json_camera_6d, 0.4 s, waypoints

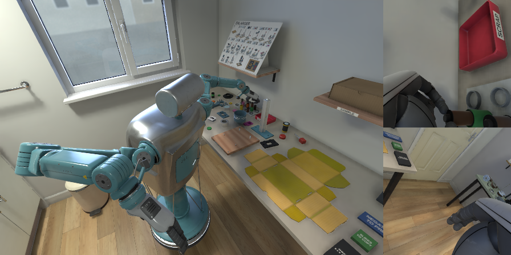R -68 283 481, 9 82 57, 82 26 -50, 96, tips 15 -12 123, 21 106 124, 4 106 125. L 495 -198 1456, 22 50 84, -94 -12 32, 7, tips 18 -31 106, 18 -62 108, 7 -45 63. Base. Camera 1541, -9 -82 -57
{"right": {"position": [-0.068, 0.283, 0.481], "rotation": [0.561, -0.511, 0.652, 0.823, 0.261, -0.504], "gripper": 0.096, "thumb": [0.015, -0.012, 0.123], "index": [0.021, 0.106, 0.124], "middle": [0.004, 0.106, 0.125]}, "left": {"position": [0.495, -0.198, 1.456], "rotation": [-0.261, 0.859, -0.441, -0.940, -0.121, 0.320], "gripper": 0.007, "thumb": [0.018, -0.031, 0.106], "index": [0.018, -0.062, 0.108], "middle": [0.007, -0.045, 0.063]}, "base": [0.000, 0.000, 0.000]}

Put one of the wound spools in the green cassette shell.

{"right": {"position": [-0.068, 0.283, 0.481], "rotation": [0.561, -0.511, 0.652, 0.823, 0.260, -0.504], "gripper": 0.096, "thumb": [0.015, -0.012, 0.123], "index": [0.021, 0.106, 0.124], "middle": [0.004, 0.106, 0.125]}, "left": {"position": [0.497, -0.180, 1.468], "rotation": [-0.261, 0.859, -0.441, -0.940, -0.121, 0.320], "gripper": 0.000, "thumb": [0.018, -0.035, 0.104], "index": [0.019, -0.057, 0.105], "middle": [0.007, -0.045, 0.063]}, "base": [0.000, 0.000, 0.000]}
